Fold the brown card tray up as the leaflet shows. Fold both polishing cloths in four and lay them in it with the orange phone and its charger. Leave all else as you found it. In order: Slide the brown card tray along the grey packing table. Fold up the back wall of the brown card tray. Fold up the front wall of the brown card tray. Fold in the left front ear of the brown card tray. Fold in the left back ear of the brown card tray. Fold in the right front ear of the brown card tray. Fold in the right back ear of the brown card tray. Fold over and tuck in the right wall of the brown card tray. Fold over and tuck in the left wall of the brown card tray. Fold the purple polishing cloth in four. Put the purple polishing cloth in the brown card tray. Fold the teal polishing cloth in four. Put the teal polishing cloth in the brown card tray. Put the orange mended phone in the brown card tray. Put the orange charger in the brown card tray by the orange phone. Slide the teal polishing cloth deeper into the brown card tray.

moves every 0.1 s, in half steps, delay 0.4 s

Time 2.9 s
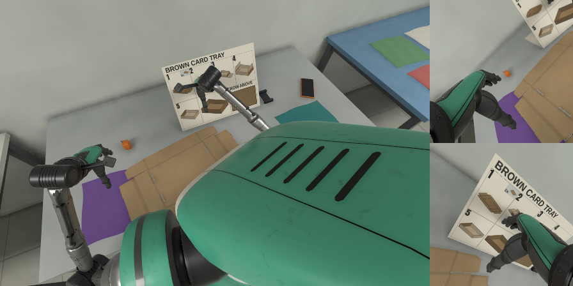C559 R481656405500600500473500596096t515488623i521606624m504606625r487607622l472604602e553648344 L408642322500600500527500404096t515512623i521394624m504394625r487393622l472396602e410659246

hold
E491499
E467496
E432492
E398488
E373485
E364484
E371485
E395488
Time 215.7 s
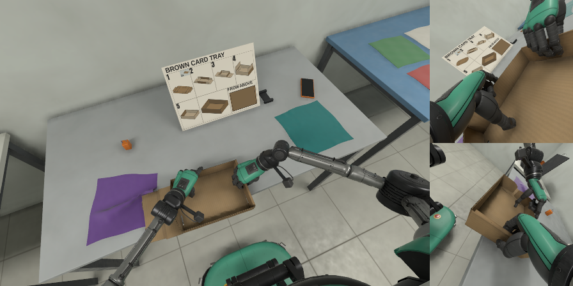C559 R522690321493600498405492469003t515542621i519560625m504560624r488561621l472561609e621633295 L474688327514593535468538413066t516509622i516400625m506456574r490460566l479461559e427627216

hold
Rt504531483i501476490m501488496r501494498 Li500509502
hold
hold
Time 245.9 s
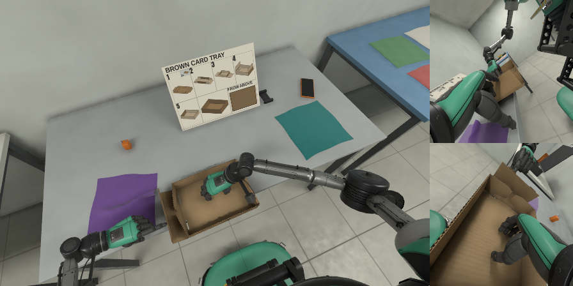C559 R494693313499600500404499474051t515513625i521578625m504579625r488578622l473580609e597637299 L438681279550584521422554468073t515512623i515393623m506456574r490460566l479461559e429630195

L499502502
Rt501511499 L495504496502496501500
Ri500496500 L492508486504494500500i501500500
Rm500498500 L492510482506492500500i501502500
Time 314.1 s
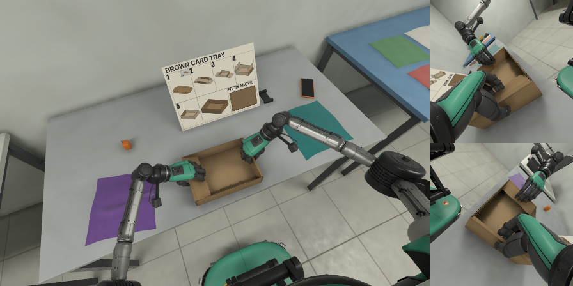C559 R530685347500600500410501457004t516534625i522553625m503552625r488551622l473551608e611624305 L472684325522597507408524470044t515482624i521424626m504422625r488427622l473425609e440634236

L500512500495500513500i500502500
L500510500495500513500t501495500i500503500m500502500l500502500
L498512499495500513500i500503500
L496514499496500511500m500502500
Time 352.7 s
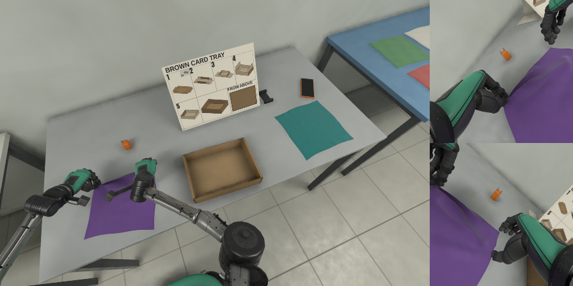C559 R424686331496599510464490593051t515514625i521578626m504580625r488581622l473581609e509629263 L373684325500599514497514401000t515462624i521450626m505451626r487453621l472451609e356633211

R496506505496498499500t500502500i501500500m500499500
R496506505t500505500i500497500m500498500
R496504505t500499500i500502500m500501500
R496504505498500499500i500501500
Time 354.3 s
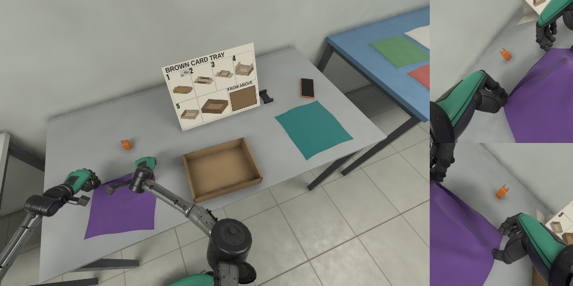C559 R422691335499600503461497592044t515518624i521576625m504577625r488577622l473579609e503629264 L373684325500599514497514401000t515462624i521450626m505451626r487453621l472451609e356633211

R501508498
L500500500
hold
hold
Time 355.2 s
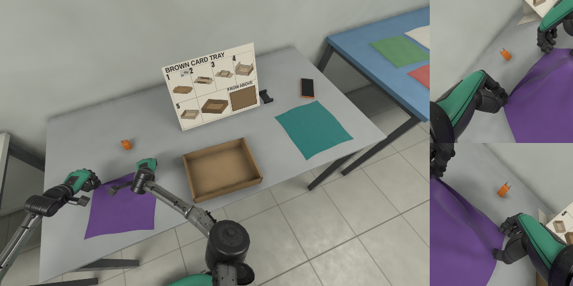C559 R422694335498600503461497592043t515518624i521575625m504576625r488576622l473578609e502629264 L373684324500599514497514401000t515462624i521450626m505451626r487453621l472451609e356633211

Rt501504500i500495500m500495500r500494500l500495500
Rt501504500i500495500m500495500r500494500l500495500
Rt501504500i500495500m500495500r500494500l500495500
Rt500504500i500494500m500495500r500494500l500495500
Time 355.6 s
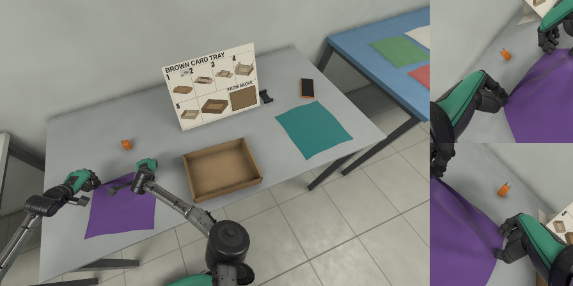C559 R422694334498600503461497592033t514521624i521568626m504569625r488567622l473571609e502629264 L373684324500599514497514401000t515462624i521450626m505451626r487453621l472451609e356633211

Rt500504500i500494500m500495500r500494499l500495500
Rt500504500i500494500m500495500r500494499l500495500
Rt500505500i500494500m500495500r500494500l500495500
Ri500494500m500495500l500495500
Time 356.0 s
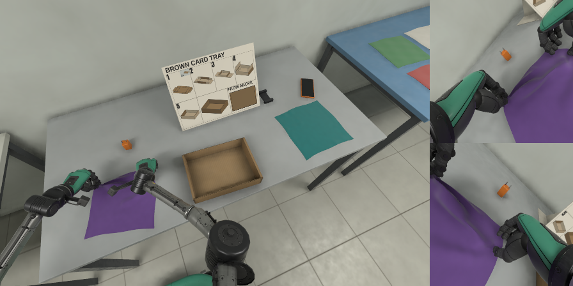C559 R422694334498600503461497592022t515525624i521561626m504562625r488559622l473564609e502629264 L373684324500599514497514401000t515462624i521450626m505451626r487453621l472451609e356633211

Rt501505500i500494499m500495500r500495500l500495500
Rt501505500i500493499m500495500r500494500l500495500
Rt501505500i500494499m500495500l500495500
Rt500505500m500495500l500495500
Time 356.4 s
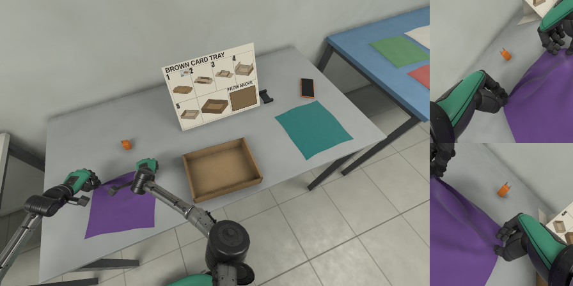C559 R422694334498600503461497592013t514528624i521555626m504556625r488553622l472558609e502630264 L373684324500599514497514401000t515462624i521450626m505451626r487453621l472451609e356633211

Rt500505500i500497499m500495500l500495500
Rt500506500
Rt500503500i500499500m500499500
Rt502519494i498490496m500494497
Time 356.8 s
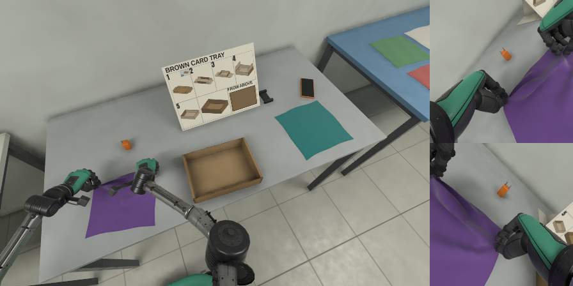C559 R422694335498600503461496592002t515533624i521548625m504550626r488547622l472552609e502630264 L373684324500599514497514401000t515462624i521450626m505451626r487453621l472451609e356633211

Rt504534484i497482491m501489494
Rt507545475i497476487m502486492
Rt507544475
Ri497481488m503486492
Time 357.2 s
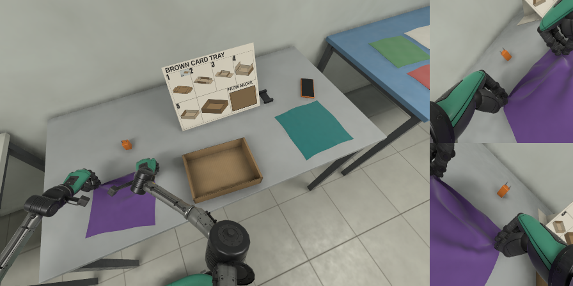C559 R422694334498600503461496592000t514534625i521547625m504549626r488547622l472549609e502630264 L373684324500599514497514401000t515462624i521450626m505451626r487453621l472451609e356633211

Ri497482489
hold
hold
hold
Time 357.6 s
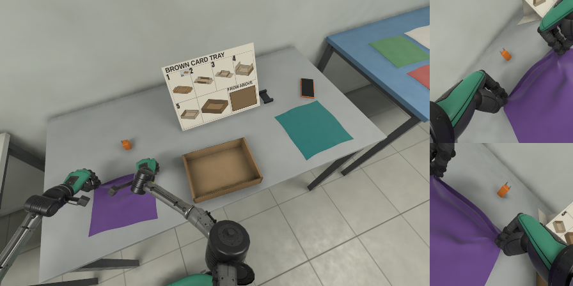C559 R422694335498600503461496592000t514542623i521542623m502549626r488547622l472549609e502630264 L373684324500599514497514401000t515462624i521450626m505451626r487453621l472451609e356633211

R502506501498500499500
hold
hold
hold
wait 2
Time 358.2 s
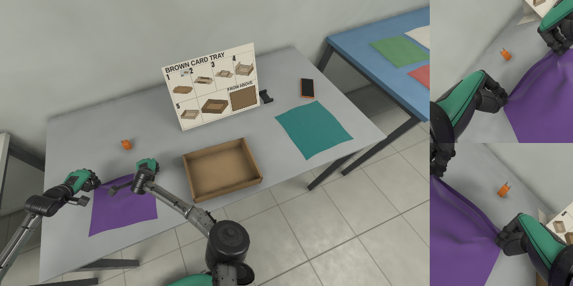C559 R422694335499600503461497592000t513542623i521544623m502549626r488547622l472549609e502629264 L373684324500599514497514401000t515462624i521450626m505451626r487453621l472451609e356633211

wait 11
R503502499500500500500
R501496496502500501500
R501490496504500501500
R501484498506500502500t508533479
R503480499506500502500
R501478496506500502500e514492503
R501478496506500502500
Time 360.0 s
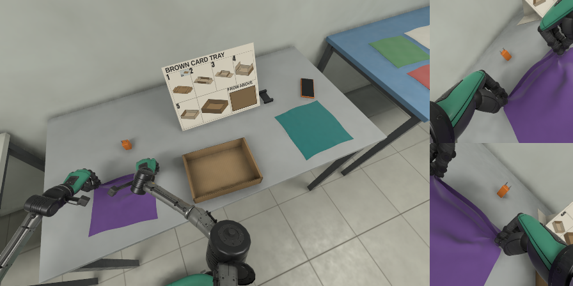C559 R422693334498600504460495592000t512546621i521544623m502551627r488547622l472549609e503630263 L373684325500599514497514401000t515462624i521450626m505451626r487453621l472451609e356633211

R501478498506500502500
R500482496505500504500
R501482496
R501484498504500501500
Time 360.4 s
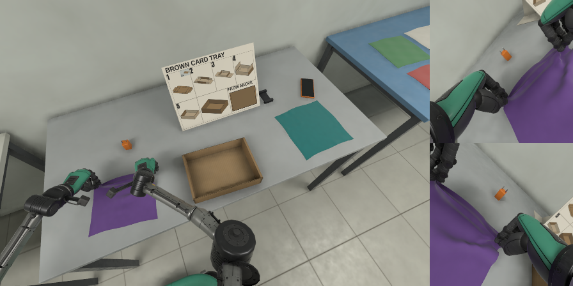C559 R422689334497600509461491592000t512546621i521544623m502551627r488547622l472549609e506628264 L373684325500599514497514401000t515462624i521450626m505451626r487453621l472451609e356633211

R501486498504500501500
R501492498
hold
R500498500
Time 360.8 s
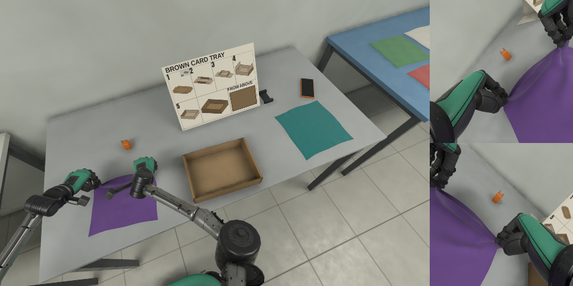C559 R422685334495599512461487591000t512546621i521544623m502551627r488547622l472549609e508628263 L373684325500599514497514401000t515462624i521450626m505451626r487453621l472451609e356633211

hold
hold
hold
hold
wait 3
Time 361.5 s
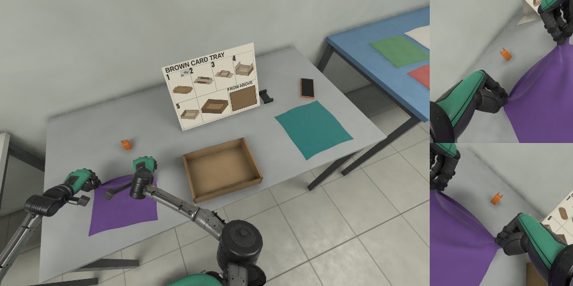C559 R422684333495599513461486591000t512546621i521544623m502551627r488547622l472549609e509628263 L373684325500599514497514401000t515462624i521450626m505451626r487453621l472451609e356633211

R500494494504500501500 L497494492506498500500
R502488490509502504500 L495488485511498500500e476506474
R503484486511502504500 L495486479513498499500
R502486484511502504500 L495484479513500500500
R502486484511500504500 L494486481511500500500
R501486485511500504500 L494486483511500500500
R503486486511500504500 L494486481511498498500
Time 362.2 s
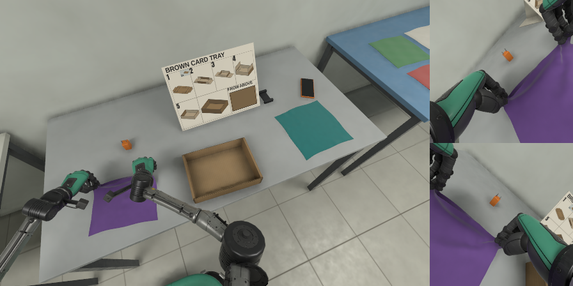C559 R423682332493598518462481591000t512546621i521544623m502551627r488547622l472549609e511629262 L372682323500598520498520402000t515462624i521450626m505451626r487453621l472451609e352634207

R501486485511502506500 L494486481513498499500
R504490482512502507500 L498490478513498500500
R506494479513500505500 L500494477513500500500
R507496475513500505500 L503496475513500500500
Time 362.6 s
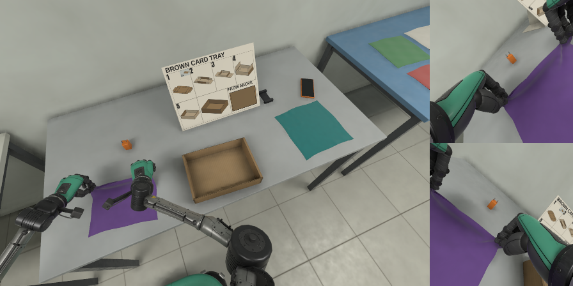C559 R423679329490596525463473589000t512546621i521544623m502551628r488547622l472549609e515630260 L372679319500596528498528404000t515462624i521450626m505451626r487453621l472451609e349636201

R507496475513500505500 L504496474513500499500
R507498475513500505500 L505496474513500499500
R505496476511500504500 L505496474513500500500
R507496477511500504500e517504489 L503496475515500501500
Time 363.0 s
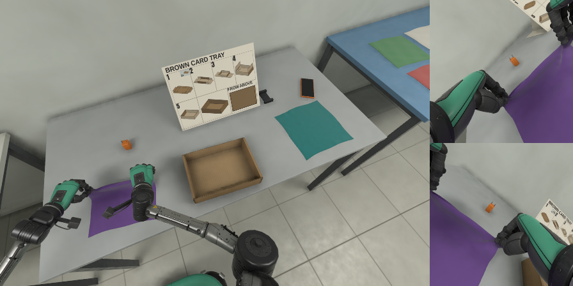C559 R423678325486593534465463586000t512546621i521544623m502551628r488547622l472549609e518632257 L371678315500593536499536407000t515462624i521450626m505451626r487453621l472451609e347640193

R507498477513500505500e516504487 L503498475515500501500
R507502477511500504500 L504502478513500500500
R506508479509500504500 L503504480511500500500
R505512481509500504500 L503510480509500499500
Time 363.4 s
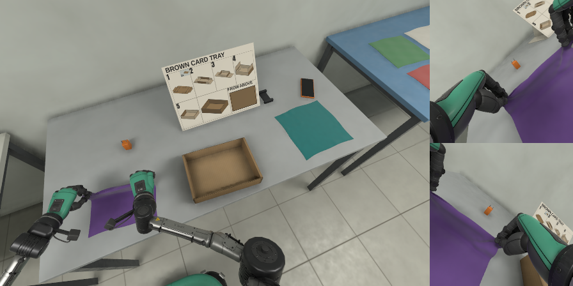C559 R424677321483589542466455583000t512546621i521544623m502551628r488547622l472549609e522634254 L372677310500589545499545411000t515462624i521450626m505451626r487453621l472451609e347643185

R504512482509500504500 L503510482509498499500
R504510482509500504500 L504512482511498500500
R505510481509500504500 L505510481511498500500
R505512481509500504500 L503510480511500500500
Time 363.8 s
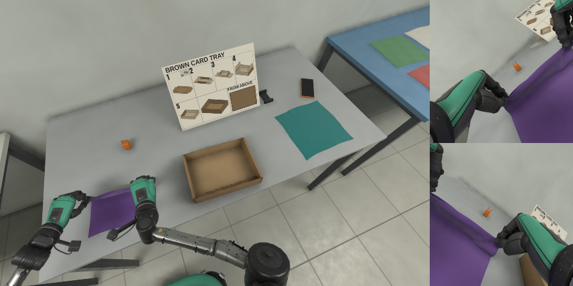C559 R425678316480585548468448579000t512546621i521544623m502551628r488547622l472549609e524636250 L373677306500585552499552415000t515462624i521450626m505451626r487453621l472451609e348646179

R503510480509500504500 L503510480511500500500
R503510480509500504500 L503510482510498502500
R504510482509500504500 L503510482508498501500
L502506488
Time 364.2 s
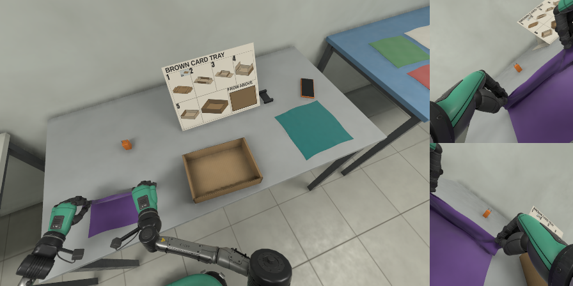C559 R426680313478581554469442575000t512546621i521544623m502551628r488547622l472549609e526638247 L374680302500581558500558419000t515462624i521450626m505451626r487453621l472451609e353650172

R501502496
hold
hold
hold
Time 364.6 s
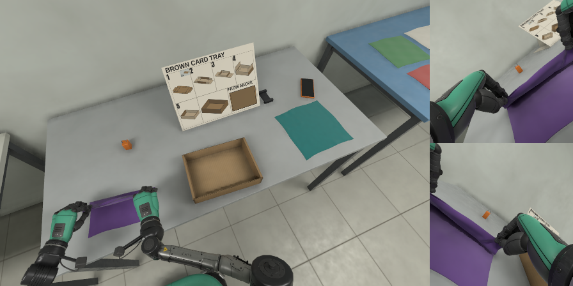C559 R427681310476578558470437572000t512546621i521543623m502551628r488547622l472549609e527640244 L375681299500578563500563422000t515462624i521450626m505451626r487453621l472451609e357654167

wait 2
R501504496502500501500 L500504496504500500500
R503508493506500502500 L501508492506500500500
R504512489507500503500 L502510488506500500500
R504510489507500503500 L503508486508500501500
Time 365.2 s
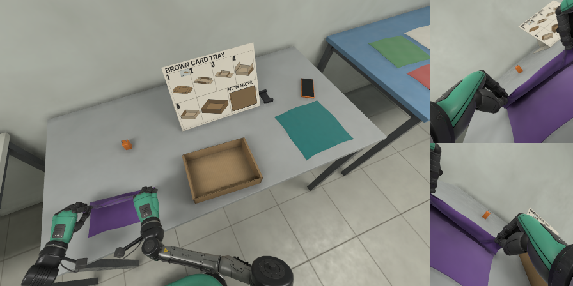C559 R427681310476578558470437572000t512546621i521543623m502551628r488547622l472549609e527640244 L375681299500578563500563422000t515462624i521450626m505451626r487453621l472451609e358654167

R505514487507500503500 L502512484511500500500
R506516485509500504500 L504516484511500500500
R506516485509500504500 L502516484511500500500
R506514485509500505500 L502514484510500502500
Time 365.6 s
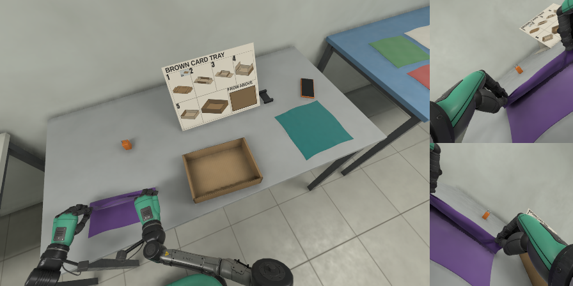C559 R427684308475574562472433569000t512547621i521543623m502551628r488547622l472549609e527641242 L375683297500574567500567426000t515462624i521450626m505451626r487453621l472451609e362656164

R507514488509500505500 L502514484508500501500
R507514488509500504500 L501512485508498501500
R504512489507502503500 L501512485508498501500
R504508491506502502500 L502510490506500500500
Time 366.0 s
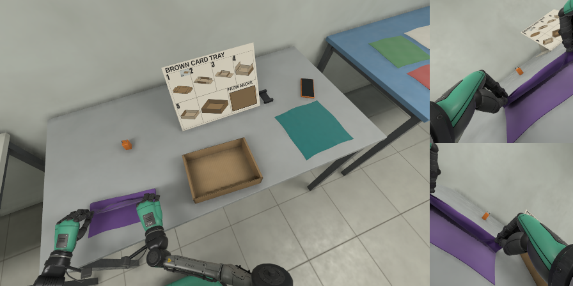C559 R428686305473570566473429565000t512547621i521543623m502551628r488547622l472549609e527643240 L376686294500570572500572430000t515462624i521450626m505451626r487453621l472451609e370659159

L500506494
R503502499
hold
hold
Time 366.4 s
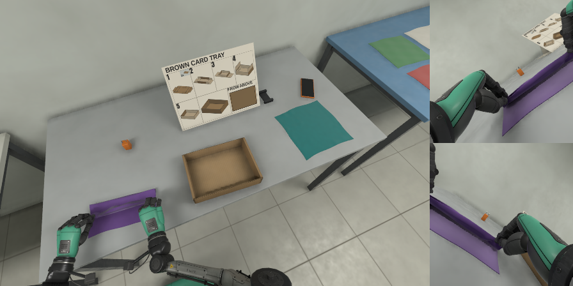C559 R428688303472566570475425561000t512547621i521543623m502551628r488547622l472549609e527645238 L376688291499566575500575434000t515462624i521450626m505451626r487453621l472451609e377660157

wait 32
Rt508532481 Lt506459476m500514492
Rt507525486i498487492m503488492r500502500l500502500 Lt505465482i497520490m500510494r500498500l500498501
Rt504507497i500501499m502499496r500508500l499507500 Lt502483493i499504497m499500497r500492500l500493501
Rt503491502i501513502m500506497r500511500l500510500 Lt500500499i499492500m499491499l501492500
Rt503487503i501514503m498508499r500508500l500511500 Lt499505500i499488501m499490500r500492500l500490500
Rt504486504i500512502m499507500r500506500 Lt499507501i499493499m500491501r500493500
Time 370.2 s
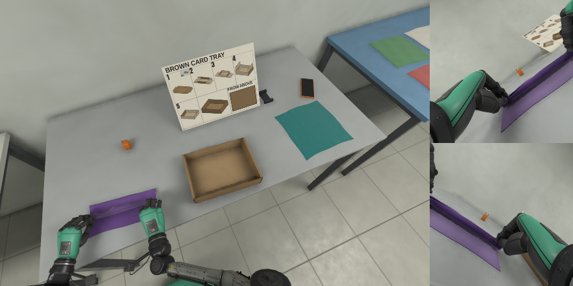C559 R429689303471566570476425561000t513547621i521544623m504552628r488547622l472549609e527645238 L376689291500566575500575434000t515462624i522450626m505451626r487453621l472451609e377660157

Rt502492502 Ll500495500
Ri499502500m499500500 Lt500502500i500501499m500499500
Rr500501500 L500498500
Rt500501500
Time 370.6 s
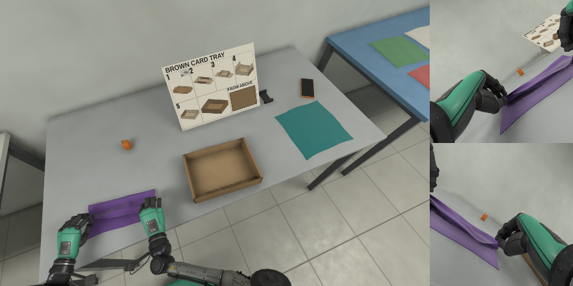C559 R429689303472566570476425561008t515536624i522558626m504559626r488558622l472561609e527645238 L376689291500566575500575434009t515464624i521439626m504441625r487443621l472440609e377660157

R500498500 L500498500m500501500
hold
R500498500 L500498500
R500498500
Rt500499500i500501500m500501500r500501500l500501500 L500496500t500503500i500497500m500497500r500497500l500497500
R501496498t500493500i500507500m500507500r500507500l500507500 L501496498t500508500i500492500m500491500r500491500l500491500
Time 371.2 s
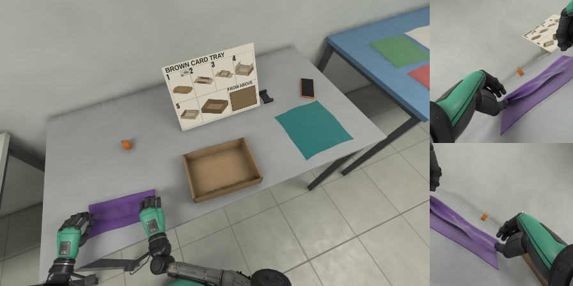C559 R429689303472566570476425561010t515534624i521560626m504559626r488560622l472562609e527645238 L376688291500566575500575434011t515466624i521440625m504440625r487440621l472438609e377660157

R502496494t500490500i500509500m500510500r500509500l500509500 L502496494t500508500i500491500m500491500r500491500l500491500
R503496493498500499500t500492500r500508500e504494506 L503498493498500499500
R501498492 L503498493
R500496494498500499500 L502496494498500499500
R500496494 L502496494
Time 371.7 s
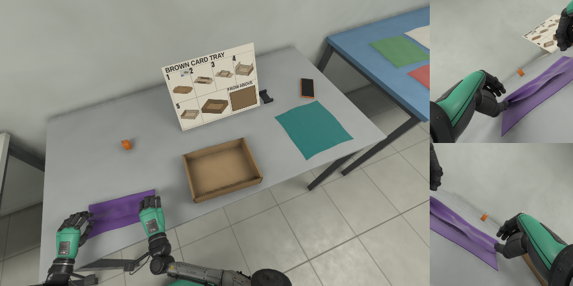C559 R429688302472566570476425561025t515527624i521567626m503567626r488567622l472569609e527644238 L376688291500566575500575434026t515473624i521432625m504432625r487432621l472430609e377660156

R502496494498500499500 L502496494497500501500
R502496494 L503498493
R502496494498500499500 L501496492498500499500
R502496494498500499500 L500496494498500499500
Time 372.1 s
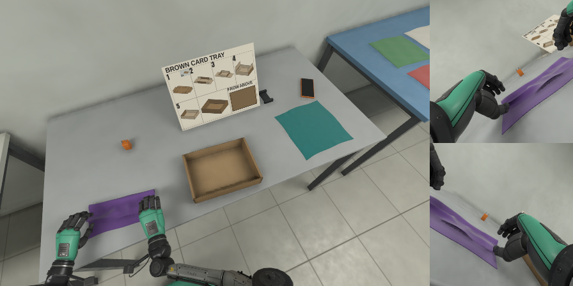C559 R429687301472567569475426562029t515525624i521569626m503569626r488570622l472571609e528644238 L377687289500567574500574433029t515475624i521431625m504431625r487431621l472429609e376660155

R501498496 L501496496
hold
hold
hold
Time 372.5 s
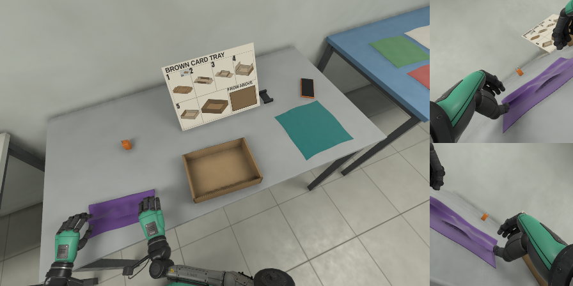C559 R430687300472568568475427563029t515525624i521569626m503569626r488570622l472571609e529643238 L377687288500568573500573432029t515475624i521431625m504431625r487431621l472429609e375659153

R498500506497500497500 L499500508496500500500
R492500514491500495500 L499500515492500499500
R490498522489500496500 L496498522487500500500
R489498524487500495500 L496500522487500500500
R490498522489500496500 L498498523487500500500e452488531
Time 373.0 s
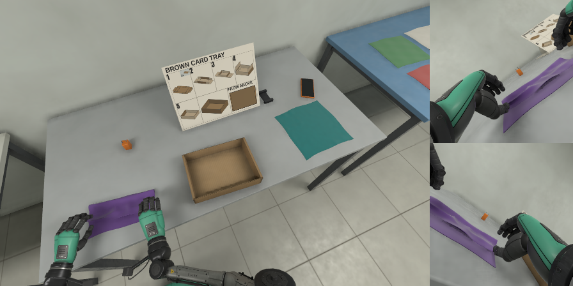C559 R430687300473569567474428564029t515525624i521569626m503569626r488570622l472571609e529643238 L377686289500569572500572431029t515475624i521431625m504431625r487431621l472429609e374659154

R489498517491500496500 L500500517489500500500
R494502511494500498500 L498502510
R499506504 L499508504
R501510498 L500510500
